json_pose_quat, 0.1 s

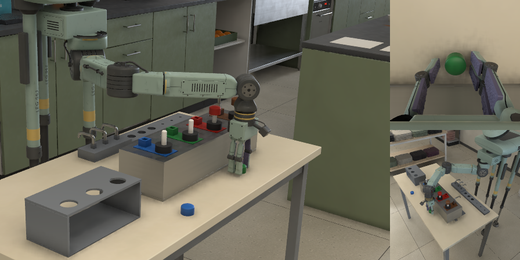R 837 15 22, 0 0 -100, -1 -100 0, 54. Base. Camera 1715 -1606 753, -51 79 -32, 83 56 5
{"arm": {"position": [0.837, 0.015, 0.022], "rotation": [0.001, 1.000, -0.004, 0.000], "gripper": 0.054}, "base": [0.000, 0.000, 0.000]}

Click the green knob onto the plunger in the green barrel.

{"arm": {"position": [0.837, 0.016, 0.022], "rotation": [0.001, 1.000, 0.000, -0.001]}}
